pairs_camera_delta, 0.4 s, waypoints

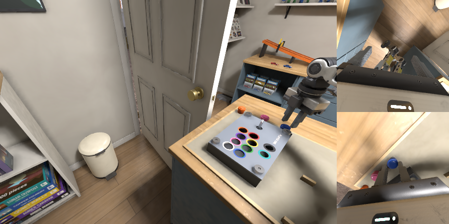R 470 37 547, 0 81 59, 16 58 -80, 30. L -409 185 123, 0 80 59, 42 -54 73, 110. Base. Camera 417, 0 -81 -59

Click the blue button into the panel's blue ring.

R: position x=-2 y=+12 z=+10 rotation rx=+0.1 ry=+0.0 rz=+0.0 | L: position x=+0 y=+0 z=+0 | base forward=+0 left=+0 turn_left=+0.0
